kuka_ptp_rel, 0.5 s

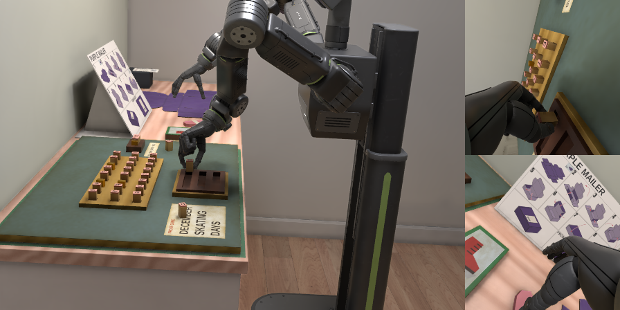R joints -15 132 -6 121 78 -22 59, 475 -353 918, 0 0 -100, 100 0 0, 81, tips 13 -10 103, 18 89 104, 3 90 105, -11 90 102, -24 88 86. L joints 128 22 -146 135 57 -78 104, 433 206 856, 0 53 -85, -100 -1 -1, 5, tips 13 -28 104, 13 -53 105, 5 -38 53, -8 -35 47, -18 -35 42. Torso joints 616. Base. Camera 359 1654 1343, -2 -95 -30, -100 0 6

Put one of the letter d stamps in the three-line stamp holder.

R: PTP_REL {A1 -0.10, A2 -0.10, A3 0.04, A4 0.01, A5 -0.31, A6 -0.03, A7 0.23}
L: PTP_REL {A1 0.13, A2 -1.66, A3 -1.04, A4 0.05, A5 -0.78, A6 -0.12, A7 2.69}
L: GRIP(0.0)
